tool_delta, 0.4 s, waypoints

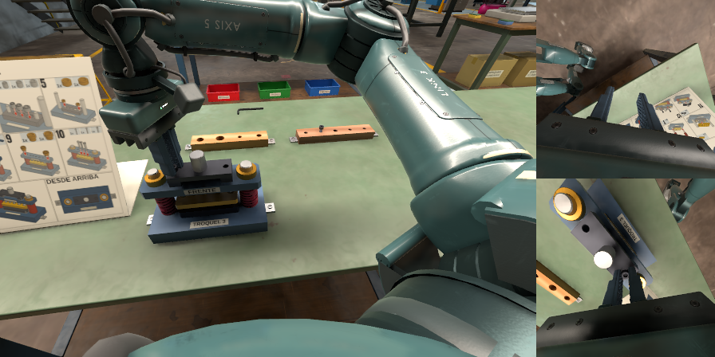R -159 240 291, 1 100 1, -30 1 -95, 12. L -496 143 31, 0 100 -1, -79 0 61, 40. Base. Head -32 43. Camera 381, 0 68 73, 100 0 0

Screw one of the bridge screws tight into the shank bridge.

R500500500501500605488 L500500500 B500500500
